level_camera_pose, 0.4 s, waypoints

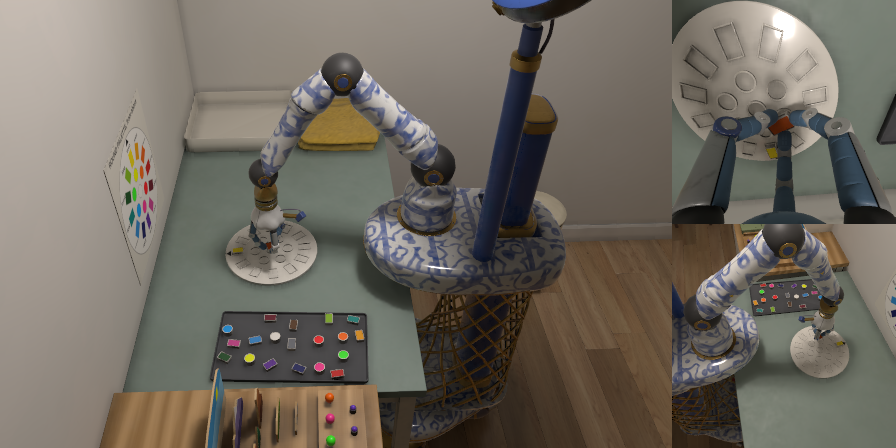R -184 1188 1224, 0 100 -1, -59 0 -81, 18, tips 0 -17 147, 13 8 146, -16 10 147. Base. Camera 1262, 0 67 74, 100 0 0
R454797556500600499441500419018t500500500i500500500m500500500 B500500500

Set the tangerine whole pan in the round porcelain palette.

R443799578499600500453499412004t500506498i495497498m507494497
